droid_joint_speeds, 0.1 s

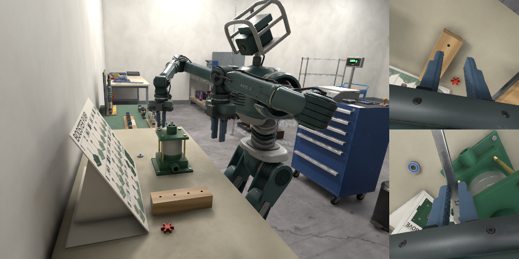R joints 112 39 -116 108 -77 71 -3, 437 -150 180, 1 5 -100, -92 40 1, 13. L joints 95 73 -77 134 104 -102 -101, 310 271 252, -1 0 -100, -29 96 0, 31. Torso joints 427. Base. Camera 638 1021 523, -29 -91 -29, -95 29 4

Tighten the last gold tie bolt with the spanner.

[0.01, 0.08, -0.02, 0.05, -0.02, 0.01, -0.03, 1.00, 0.00, 0.01, 0.00, 0.01, 0.00, 0.00, -0.01, 0.72, 0.000, 0.000, 0.000, 0.00]
